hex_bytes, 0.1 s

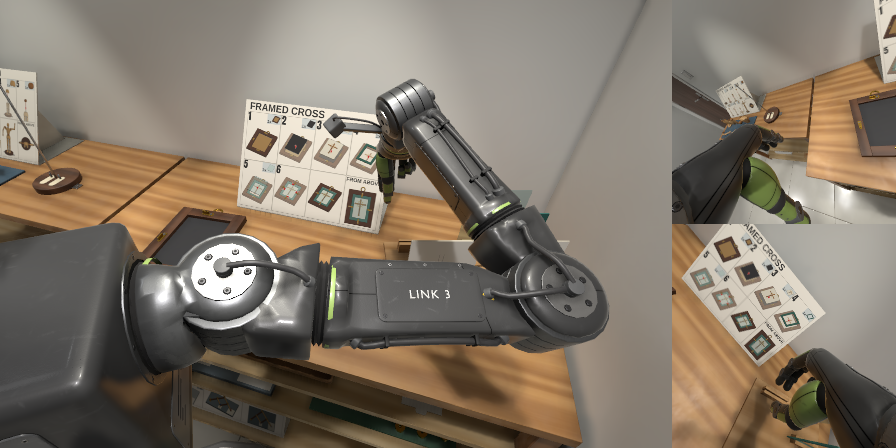R 99 396 566, 6 100 -6, 7 6 100, 22, tips 15 29 125, 24 65 126, 7 65 126, -10 41 66, -21 39 60. L -600 317 484, 0 100 0, 31 0 -95, 96, tips 15 12 123, 21 -106 124, 4 -106 125, -13 -107 122, -28 -104 102. Base. Camera 630, 0 65 76, 100 0 0

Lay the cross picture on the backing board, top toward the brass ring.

6D27AE81D7E97F37E8C77800800800800800800800800800800800800800800800800800800800800800000800800800800800800800800800800800800800800800800800800
